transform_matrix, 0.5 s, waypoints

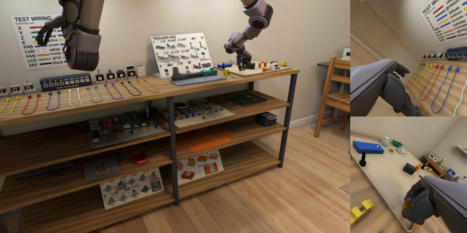R 280 -722 896, 0 0 -100, 10 -99 0, 18, tips 15 31 124, 22 64 125, 5 64 125, -12 41 58, -27 37 54. L 472 334 1141, 12 23 -97, -62 -74 -25, 96, tips 15 12 123, 26 -105 124, 5 -106 125, -16 -106 122, -40 -102 103. Base. Camera -724 543 1236, 75 -53 -39, -59 -81 -5
right matrix: 0.995 0.104 -0.002 0.280 0.104 -0.995 -0.002 -0.722 -0.002 0.002 -1.000 0.896; gripper: 0.018; thumb: 0.015 0.031 0.124; index: 0.022 0.064 0.125; middle: 0.005 0.064 0.125; ring: -0.012 0.041 0.058; little: -0.027 0.037 0.054
left matrix: 0.774 -0.622 0.117 0.472 -0.631 -0.742 0.227 0.334 -0.054 -0.249 -0.967 1.141; gripper: 0.096; thumb: 0.015 0.012 0.123; index: 0.026 -0.105 0.124; middle: 0.005 -0.106 0.125; ring: -0.016 -0.106 0.122; little: -0.040 -0.102 0.103
base: 0.000 0.000 0.000

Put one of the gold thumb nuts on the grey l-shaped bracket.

right matrix: 0.888 0.459 0.004 0.291 0.459 -0.888 -0.001 -0.637 0.003 0.003 -1.000 0.905; gripper: 0.003; thumb: 0.017 0.050 0.117; index: 0.021 0.054 0.122; middle: 0.005 0.054 0.121; ring: -0.012 0.042 0.056; little: -0.027 0.039 0.052
left matrix: 0.774 -0.622 0.118 0.472 -0.631 -0.742 0.227 0.334 -0.054 -0.250 -0.967 1.141
